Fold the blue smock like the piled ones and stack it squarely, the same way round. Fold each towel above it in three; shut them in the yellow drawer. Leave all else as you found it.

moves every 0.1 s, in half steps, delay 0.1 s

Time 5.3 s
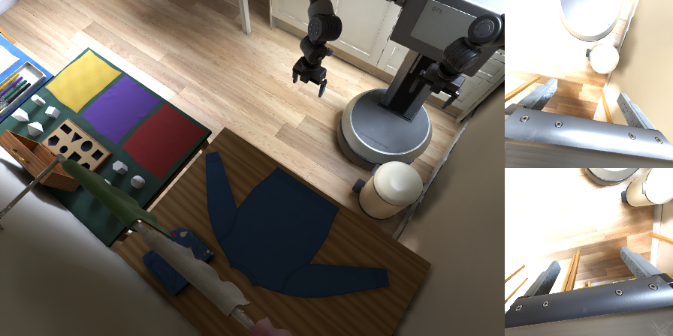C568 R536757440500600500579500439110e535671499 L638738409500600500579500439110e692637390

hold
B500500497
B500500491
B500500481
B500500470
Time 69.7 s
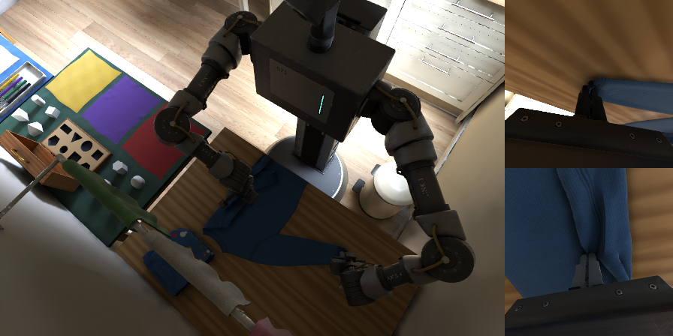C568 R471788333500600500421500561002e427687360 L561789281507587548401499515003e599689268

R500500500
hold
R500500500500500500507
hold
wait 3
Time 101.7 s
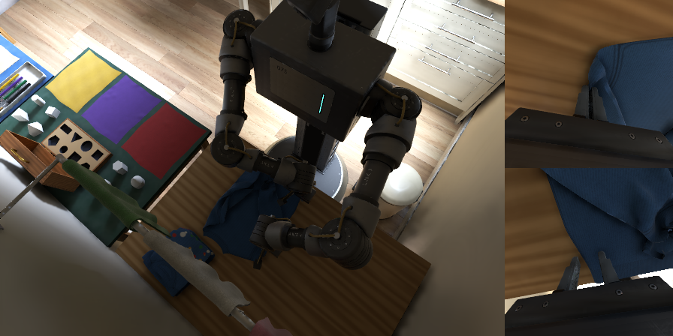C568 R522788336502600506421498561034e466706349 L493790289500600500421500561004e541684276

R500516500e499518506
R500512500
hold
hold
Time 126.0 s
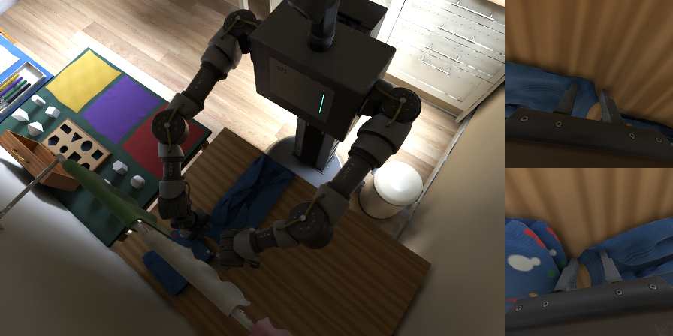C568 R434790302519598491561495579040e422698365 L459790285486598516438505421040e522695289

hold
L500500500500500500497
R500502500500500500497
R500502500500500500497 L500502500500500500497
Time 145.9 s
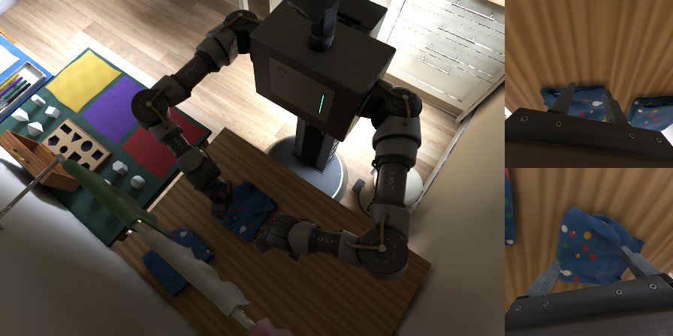C568 R459773323512599495511503599110e415679369 L493769292481598510417489445050e560676269

R520498500499464506500 L537490476494522503500
R518500500501464506500 L537490476494520501500e539482495
R520500500501464508500e527482479 L537490476494520501500e539482495
R520500502501464508500e531482478 L539490477494522503500e545484496
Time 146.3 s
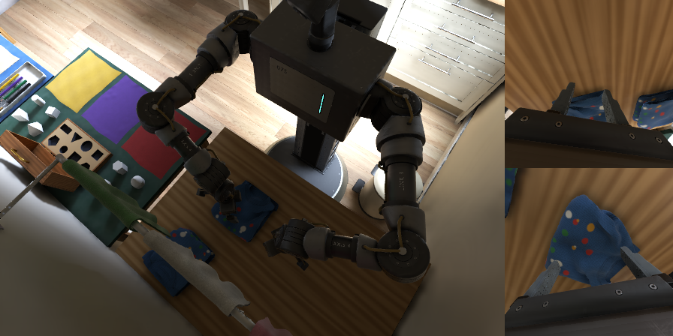C568 R463773323509600498486504599110e419677365 L501767287480598508410485458050e569674267

R520498500499464508500e529480479 L539490477494522503500
R522500501499466506500 L539490477494520503500
R520500500499464506500 L537490474494520503500
R518500500501464506500 L537490474494522503500
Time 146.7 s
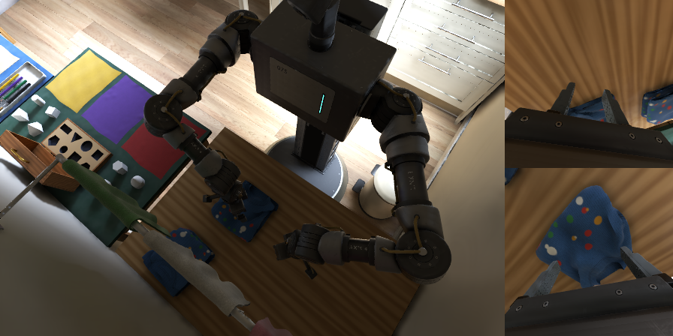C568 R466773323504600499464502593110e426674361 L508765283479598507406482471050e578671267

R518500498501466506500 L535492478494520503500
R512500500500480504500 L524494487496512501500
R504500500500492502500
R498500502
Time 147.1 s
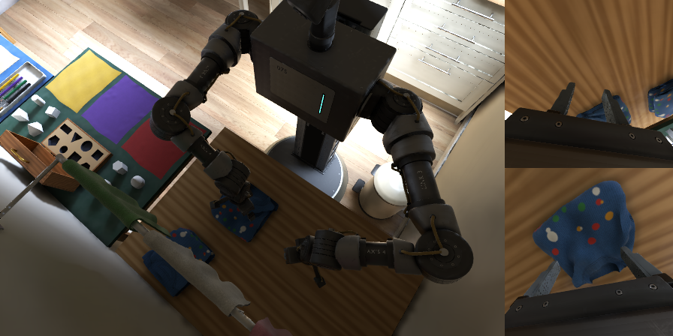C568 R470773323500600500442500582110e431672358 L515763278478597506403479486050e586670267

hold
hold
R502512500
R502526500
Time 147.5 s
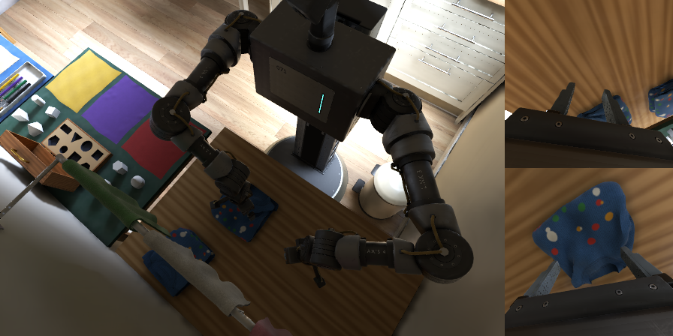C568 R470773323500600500442500581110e431672358 L515763278478597506403479486050e586670267

R500536500
R500536500
R500536500
R502534500
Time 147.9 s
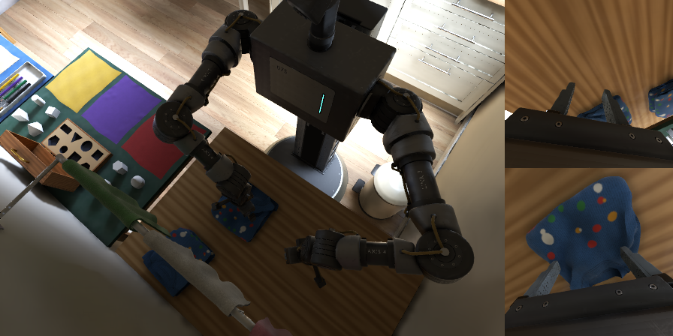C568 R470779323500600500442500581110e432677357 L515763278478597506403479486050e586670267

R502534500
R502532500
R500522500
hold
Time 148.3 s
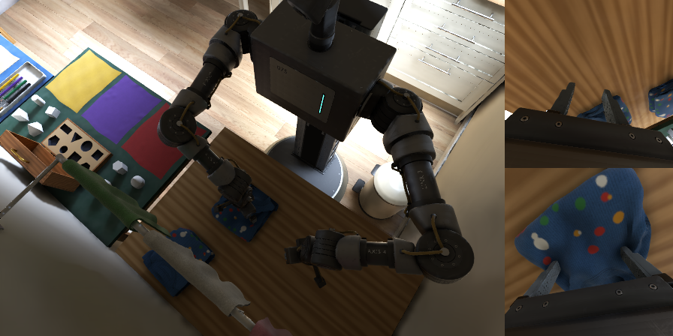C568 R471786323500600500442500581110e433682356 L515763278478597506403479486050e586670267

hold
hold
hold
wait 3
R500502500500486500500
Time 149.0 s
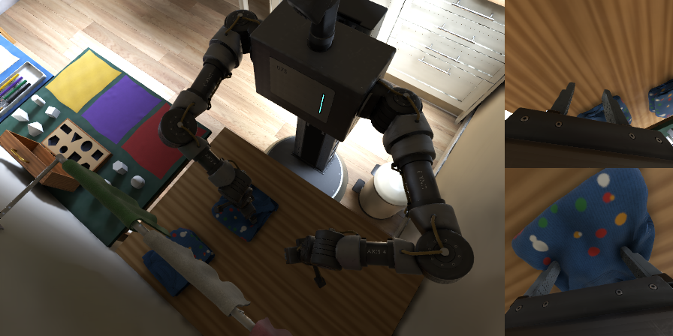C568 R470787323500600500442500581110e433683357 L515763278478597506403479486050e586670267

R500502500500474500500
R500502500500466500500
R500500500500464500500
R500500500500464500500e509484495
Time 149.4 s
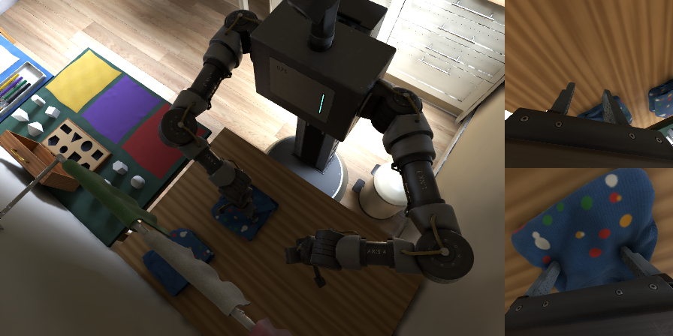C568 R470787323500600500431500572110e433682356 L515763278478597506403479486050e586670267

R500500502500466500500
R500500502500466500500
R500500500500466500500
R500502500500464500500
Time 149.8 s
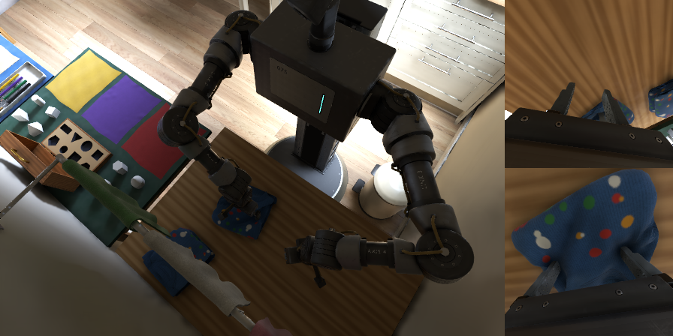C568 R470787323500600500417500556110e434680356 L515763278478597506403479486050e586670267

R500502500500468500500
R500500500502478500500
hold
hold
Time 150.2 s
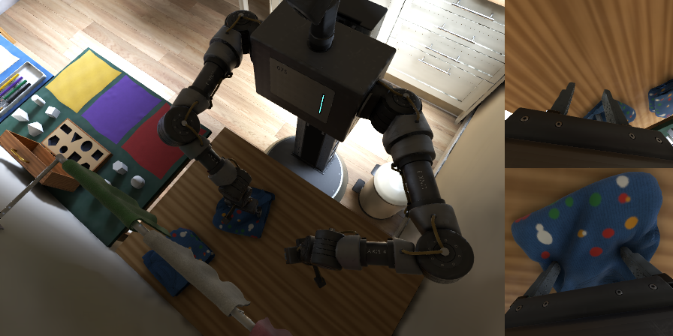C568 R470787323500600500406500534110e435678355 L515763278478597506403479486050e586670267

hold
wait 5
R500504502500490500500
R500506502500480500500
R500504500500470500500e500504500 Le500498500
